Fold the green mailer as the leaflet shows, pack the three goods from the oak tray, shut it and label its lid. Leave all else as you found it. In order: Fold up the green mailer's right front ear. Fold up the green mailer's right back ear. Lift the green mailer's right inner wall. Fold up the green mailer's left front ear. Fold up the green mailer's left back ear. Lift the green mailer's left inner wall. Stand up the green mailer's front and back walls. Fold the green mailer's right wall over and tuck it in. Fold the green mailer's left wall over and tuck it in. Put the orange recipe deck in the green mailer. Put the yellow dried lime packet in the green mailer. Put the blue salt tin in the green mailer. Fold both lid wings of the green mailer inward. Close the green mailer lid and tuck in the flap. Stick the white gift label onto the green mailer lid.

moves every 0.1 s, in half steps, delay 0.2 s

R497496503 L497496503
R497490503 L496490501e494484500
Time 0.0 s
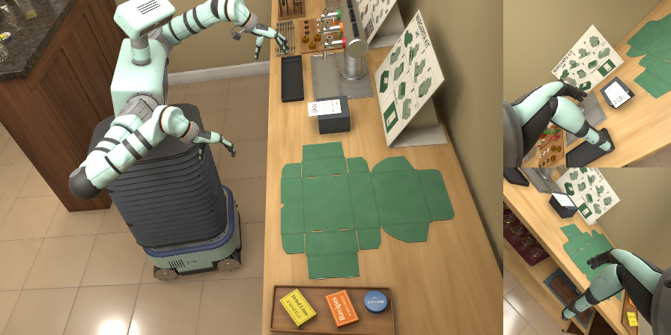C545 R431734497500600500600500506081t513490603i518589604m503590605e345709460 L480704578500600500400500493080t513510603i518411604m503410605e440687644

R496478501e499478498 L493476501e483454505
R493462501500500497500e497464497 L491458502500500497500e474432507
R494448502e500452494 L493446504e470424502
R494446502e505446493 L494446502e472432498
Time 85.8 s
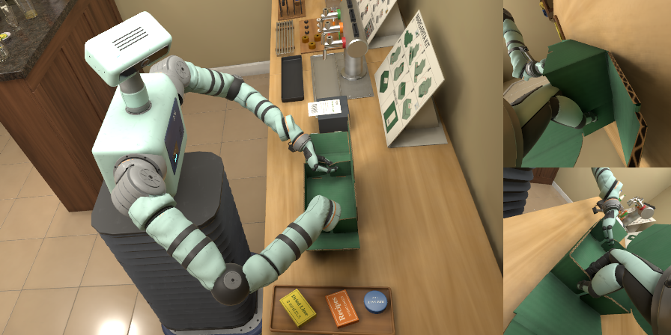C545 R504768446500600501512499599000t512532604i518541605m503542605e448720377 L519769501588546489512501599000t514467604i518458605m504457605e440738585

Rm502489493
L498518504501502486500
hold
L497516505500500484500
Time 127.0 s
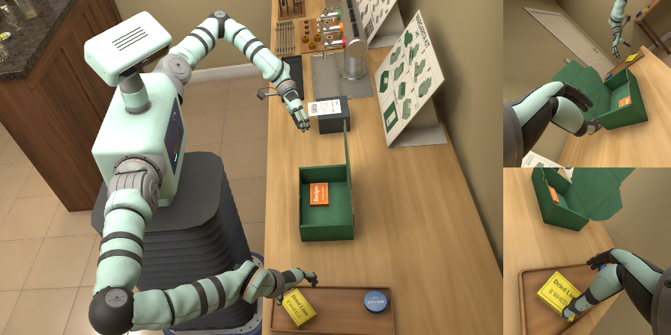C545 R480760388504600501586496550081t513491604i518587605m503587605e401682348 L497738519519590461463543582028t513480604i518440605m503440605e438687610

hold
R493522492500496500500t500504501i500493501m500495500
R488548484500494500500
R492556488t500506500i500494500m500495500
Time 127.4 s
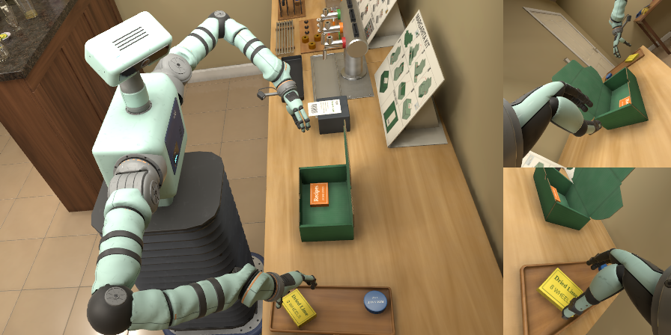C545 R480764387504600501585496552079t513493604i518583605m503585605e400684348 L497738520519590461463543582028t513480604i518440605m503440605e438687610

R496554495499498498500t500505500i500496500m500495500
R497540500t500504500i500496500m500495500
R497528503t500505500i500495500m500495500
R497516503t500505500i500495500m500499500
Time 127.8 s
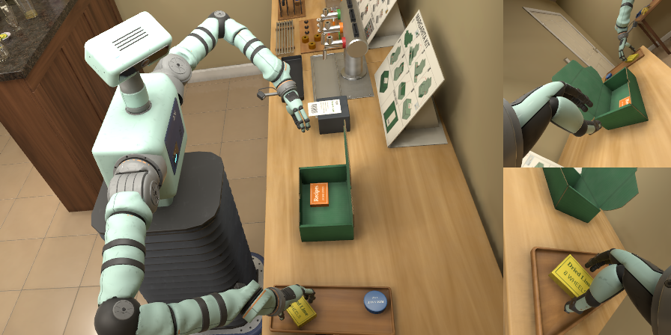C545 R479774386505600501585495553067t513499605i518578605m503579605e400694348 L497738519519590461463543582028t513480604i518440605m503440605e438687610

R500508500t500505500i500501500m500501500
R499502498t500505500
Rt499506500
Rt499506500
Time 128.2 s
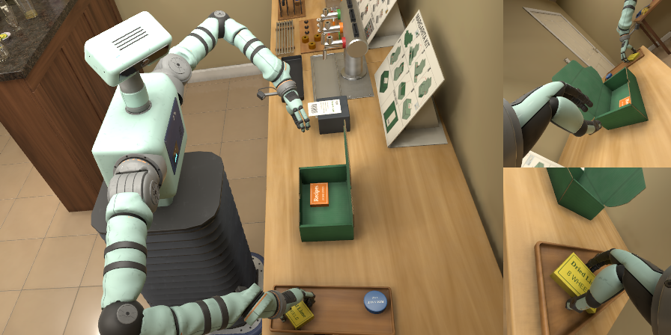C545 R479776386504600500585496553063t514502604i518577605m503579605e400696348 L497738520519590461463543582028t513480604i518440605m503440605e438687610

Rt499506500
Rt499506500
Rt499507500
hold
Rt500506500
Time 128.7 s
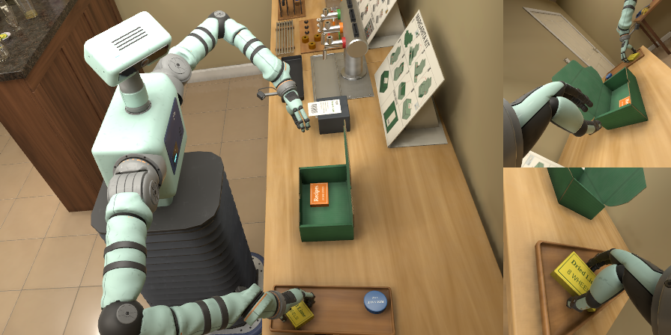C545 R479776386504600500585497553061t513504604i518578605m503579605e400696348 L497738520519590461463543582028t513480604i518440605m503440605e438687610

Rt500506500
R498500501t500506500
R498494501
R498486501t500506500
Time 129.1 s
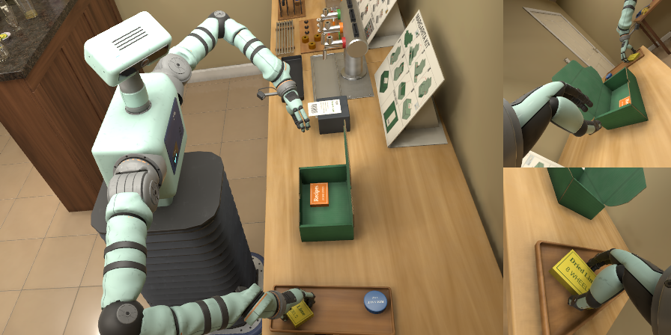C545 R479776386504600500585497553059t513507604i518578605m503579605e400696348 L497738520519590461463543582028t513480604i518440605m503440605e438687610

R498468501t500500501
R498452501t500504500i500495500m500498500
R497440503t500510499i500491501m500496500
R497438503t501516498i499490501m500494500
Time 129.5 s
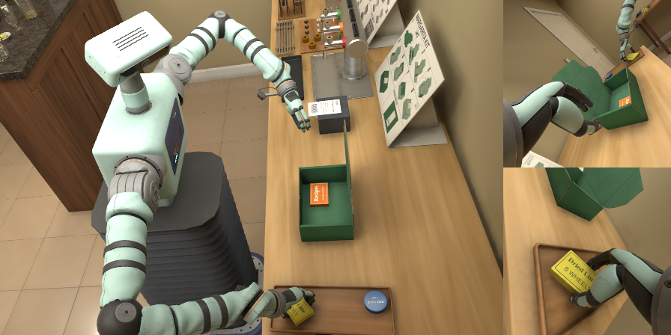C545 R479772386504600501585496553056t513510605i518578605m503579605e400691348 L497738519519590461463543582028t513480604i518440605m503440605e438687610

R498460501
R498486501i499490500m500495500
Ri500489500
hold
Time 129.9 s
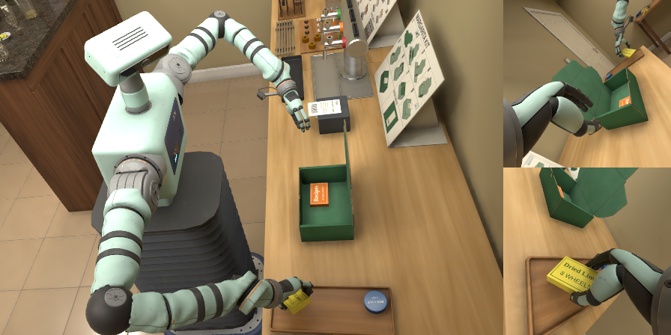C545 R479762386504600501585496553052t513512604i517576606m503577605e400682348 L497738520519590461463543582028t513480604i518440605m503440605e438687610

R502494506500502500500
R515482532501510502500
R529470560501520502500e520552501
R544462581500528500500
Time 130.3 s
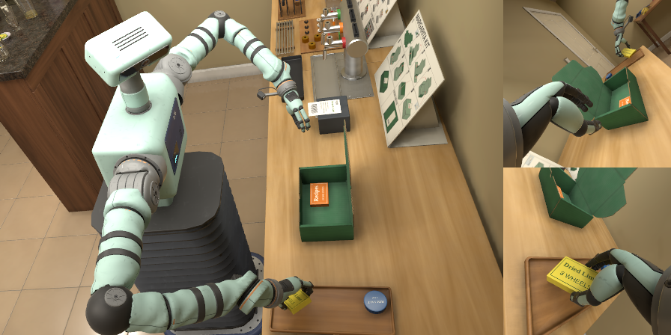C545 R481761389504600501586496550051t513512605i518576606m503577605e401684348 L497738519519590461463543582028t513480604i518440605m503440605e438687610

R552456593499534498500
R553456600500536497500
R547462602502534499500
R540476603500530500500
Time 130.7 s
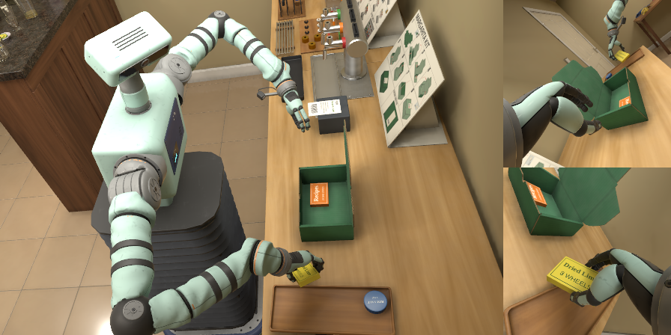C545 R490754406504600500595496531051t513512605i518576606m503577605e414703351 L497738519519590461463543582028t513480604i518440605m503440605e438687610

R531488606500526500500
R524496606500522500500
R520504605499520498500
R517512602499520498500
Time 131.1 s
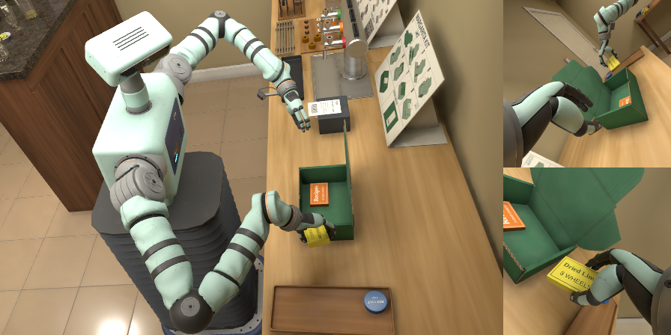C545 R500750432504600499600496508051t513512605i518576606m503577605e437718366 L497738520519590461463543582028t513480604i518440605m503440605e438687610

R513518597500518500500
R503536577500514500500
R494556551502508499500
R487568525502504499500
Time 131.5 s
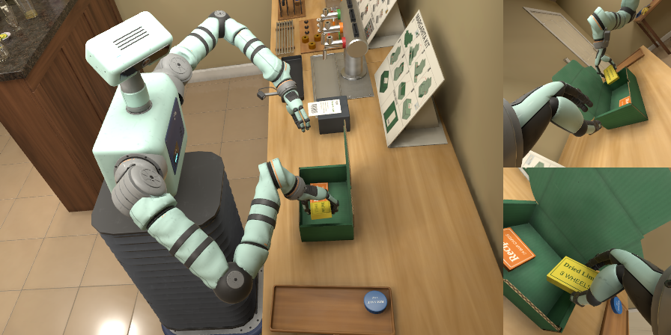C545 R503755453504600498600496495051t513512605i518576606m503577605e450727386 L497738520519590461463543582028t513480604i518440605m503440605e438687610

R486568505
R487558498
R493544498
R496536498
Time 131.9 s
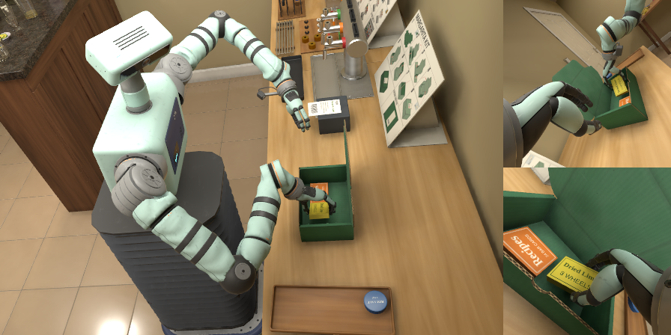C545 R501769456504600498600496493051t513512605i518576606m503577605e446734390 L497738520519590461463543582028t513480604i518440605m503440605e438687610

R499530498
R499518498
hold
hold
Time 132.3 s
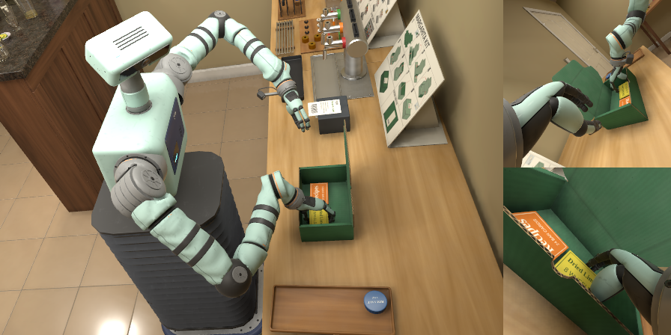C545 R501776456504600498600496493051t513512605i518576606m503577605e445736390 L497738520519590461463543582028t513480604i518440605m503440605e438687610

hold
Rt501507499i500495500m500498500
Rt500501500i500500501m500500501
Rt500499500i500501500m500501500
Rt500498500i500501500m500501500
Rt500497501i500501500m500502500
Rt500496500i500502500m500503500
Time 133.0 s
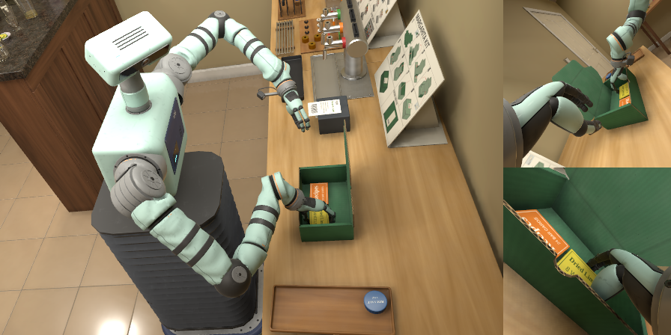C545 R501776456504600498600496493055t512511604i518579606m503579606e445736390 L497738520519590461463543582028t513480604i518440605m503440605e438687610

R497502497t500484500i500508499m500508499
Rt500479499i500509499m500508500
Rt500477498i500506500m500504500
Rt501482496i499500500m500499500
R499496498i500497501m500497500
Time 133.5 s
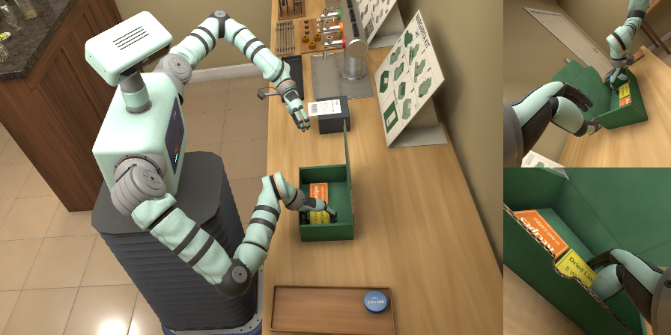C545 R501777456504600498600496493076t512498605i518588605m503587606e445736390 L497738520519590461463543582028t513480604i518440605m503440605e438687610

R502490499i500497500
R506476498t500499500e511486498
R510458496t500504501e519480497
R514440498t499508503e521478500
